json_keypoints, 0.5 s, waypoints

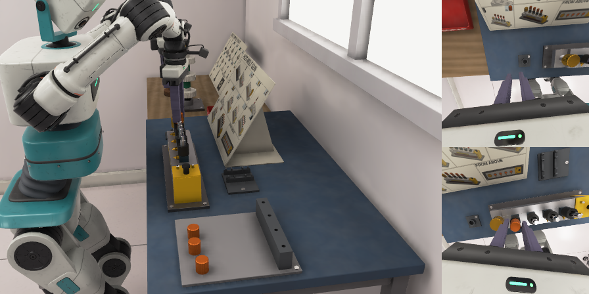R 374 32 149, 1 0 -100, -31 -95 0, 36. L 353 284 180, 0 0 -100, 7 -100 0, 21. Base. Camera 294 -1216 627, 15 89 -43, 99 -17 -1
{"right": {"points": [373.3, 32.4, 268.8, 382.9, 59.0, 148.9, 365.3, 5.9, 148.7]}, "left": {"points": [352.9, 284.5, 299.8, 354.5, 263.9, 179.8, 351.8, 304.5, 179.7]}, "base": [0.0, 0.0, 0.000]}

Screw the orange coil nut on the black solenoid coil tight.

{"right": {"points": [373.9, 31.9, 268.0, 356.0, 53.5, 148.0, 392.4, 11.1, 148.0]}, "left": {"points": [352.9, 284.5, 299.7, 354.4, 264.0, 179.7, 351.7, 304.5, 179.6]}, "base": [0.0, 0.1, 0.000]}
